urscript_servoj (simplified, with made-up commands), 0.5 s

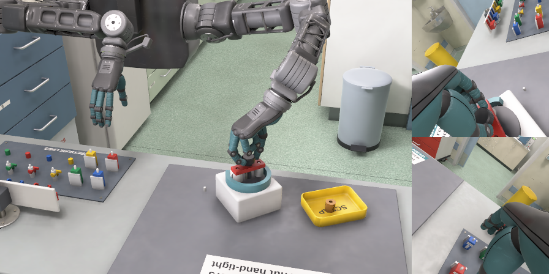R joints 107 11 -93 107 -111 90 -83, 450 90 176, 0 0 -100, 100 0 0, 96, tips 15 -12 123, 21 106 124, 4 106 125, -13 107 122. L joints -41 108 35 84 135 -61 -58, 539 463 145, 0 1 -100, -60 80 1, 22, tips 17 -28 124, 23 -65 125, 6 -65 124, -10 -43 55. Torso joints 274. Camera 1470 642 753, -83 -25 -50, -27 96 -3
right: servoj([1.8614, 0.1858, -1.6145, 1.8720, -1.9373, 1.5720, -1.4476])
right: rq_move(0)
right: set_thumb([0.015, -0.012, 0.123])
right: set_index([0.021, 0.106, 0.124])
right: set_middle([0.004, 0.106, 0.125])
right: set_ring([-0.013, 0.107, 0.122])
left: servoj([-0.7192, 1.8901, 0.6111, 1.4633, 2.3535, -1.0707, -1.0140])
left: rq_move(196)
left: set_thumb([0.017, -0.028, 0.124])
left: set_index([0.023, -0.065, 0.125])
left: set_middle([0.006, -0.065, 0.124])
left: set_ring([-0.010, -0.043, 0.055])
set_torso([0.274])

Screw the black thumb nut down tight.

right: servoj([1.8614, 0.1863, -1.6141, 1.8715, -1.9367, 1.5717, -1.4486])
left: servoj([-1.1230, 2.2567, 0.8101, 0.9122, 2.6019, -1.7537, -2.0660])
left: rq_move(237)
left: set_thumb([0.017, -0.040, 0.121])
left: set_index([0.023, -0.061, 0.124])
left: set_middle([0.005, -0.061, 0.123])
left: set_ring([-0.010, -0.042, 0.056])
